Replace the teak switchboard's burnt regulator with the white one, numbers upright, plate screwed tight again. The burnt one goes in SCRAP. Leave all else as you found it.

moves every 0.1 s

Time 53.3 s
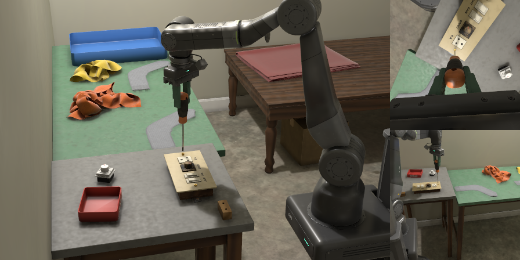C528 R484689654500600500429500429031e562605610

R502488492500551500500
R504492486500553500500
R506496481500553500500
R507498479500553500500
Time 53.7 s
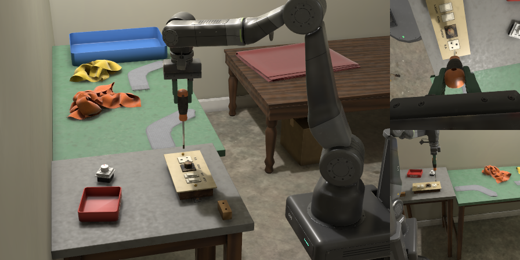C528 R485686649500600500400500501031e565604608

R507499477500553500500
R507499477500553500500
R507499477500553500500
R506500478500553500500
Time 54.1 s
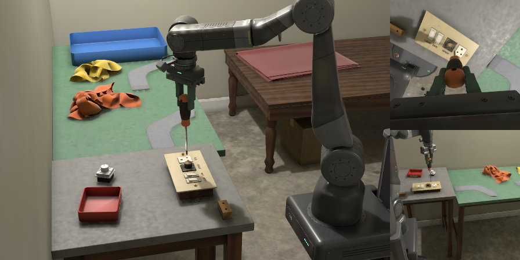C528 R487686639500600501432499573031e569602604

R506500478499553500500
R506499477499553500500
R507499477500553500500
R507499477500553500500
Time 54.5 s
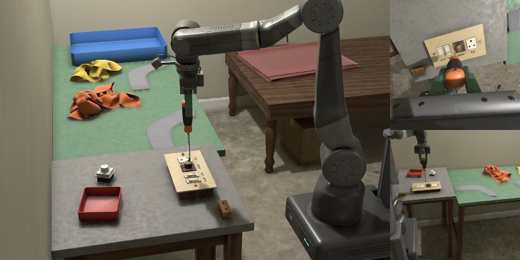C528 R489686629501600501507499600031e574601601

R507499477500554500500
R506499478500554500500
R506499478499553500500
R506500478499553500500
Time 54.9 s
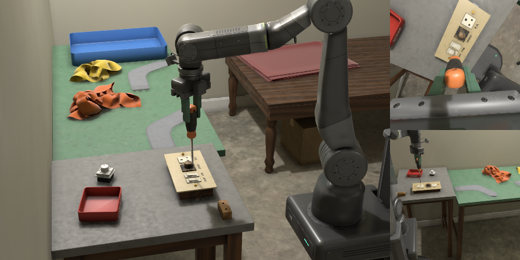C528 R492686619501600500578499563031e578601599

R506500478500553500500
R506500479500553500500
R505502483500553500500
R504504488500553500500
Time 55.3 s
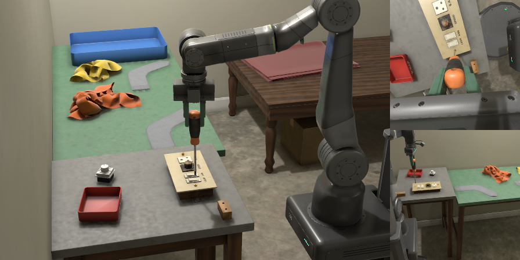C528 R493686610501600500599499487031e581600597

R502506494500554500500
R501508497500554501500
R501509499500553501500
R501508500500549500500
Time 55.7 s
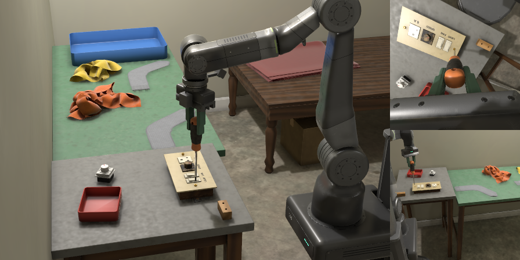C528 R494690608499600499558500419031e581600597

R500505500500530500500
R500501500500510500500
R501499500
hold
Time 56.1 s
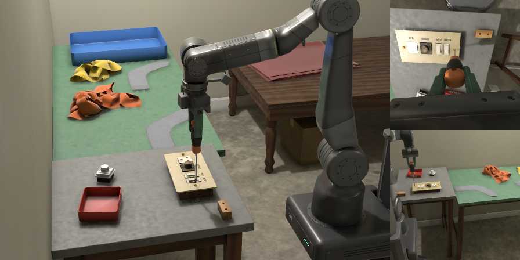C528 R494691608500600499534500406031e580600597

hold
R501502500501500500500
R500504501
R500505500
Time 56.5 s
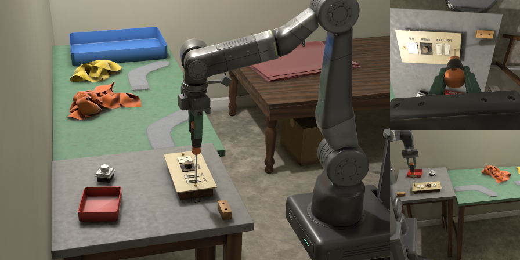C528 R494693608500600500534500406031e580600597

R501505500500496500500
R501504500500476500500
R501503500500455500500
R501503500500445499500
